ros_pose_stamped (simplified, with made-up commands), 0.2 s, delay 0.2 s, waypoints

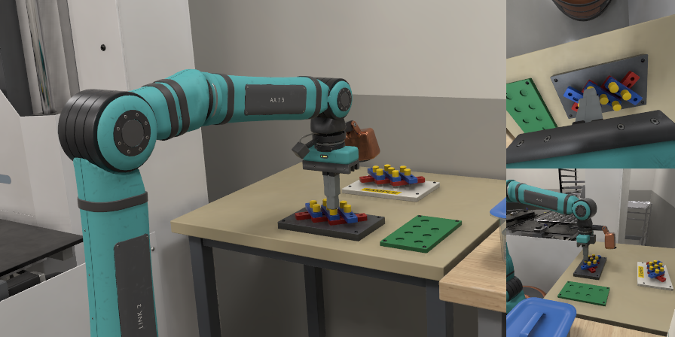R 623 61 63, 0 0 -100, -21 98 0, 0. Camera -495 -1001 549, 63 74 -25, 74 -66 -8
pose: {position: {x: 0.6226, y: 0.0612, z: 0.0628}, orientation: {x: -0.105, y: 0.994, z: 0.002, w: 0.001}}
gripper: {position: 0.0000}

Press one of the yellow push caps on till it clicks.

pose: {position: {x: 0.6228, y: 0.0612, z: 0.0519}, orientation: {x: -0.102, y: 0.995, z: 0.000, w: -0.003}}
gripper: {position: 0.0001}
